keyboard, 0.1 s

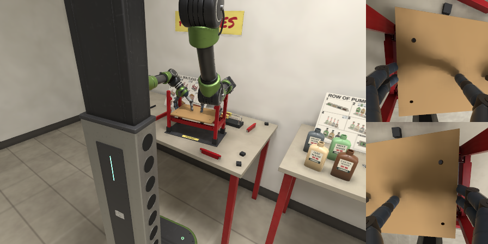R 183 567 1291, -11 99 9, 88 14 -46, 100, tips 0 -59 145, 12 58 146, -12 58 147. L 15 567 1378, 14 99 -4, 88 -14 -46, 100, tips 0 59 145, 12 -58 146, -12 -58 146. Base. Camera 1477, 1 44 90, 100 -1 0

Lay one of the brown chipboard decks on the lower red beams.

R> x15 L> x15 index 0 0 1
